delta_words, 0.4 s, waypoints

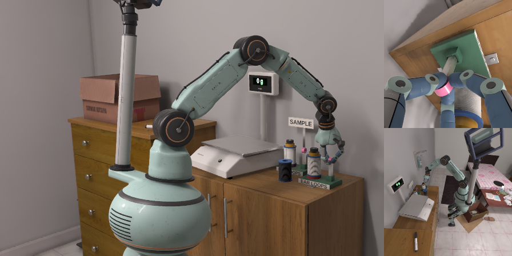R 515 501 1786, 16 95 25, -97 10 24, 4, tips 0 -10 144, 7 5 144, -10 5 144. Base. Camera 1405, -1 19 98, 100 4 0

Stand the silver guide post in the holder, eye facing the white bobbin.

R left 1 down 5 away 1 tipleft 1 open 26t500524484i471483474m530483473
